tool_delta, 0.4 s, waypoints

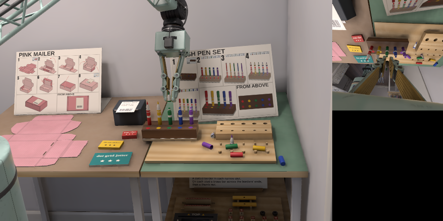R -34 572 1548, -12 83 -54, 97 -3 -25, 12. Base. Camera 1519, -3 38 93, 100 9 0

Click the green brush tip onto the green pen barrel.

R508497507504499501488 B500500500
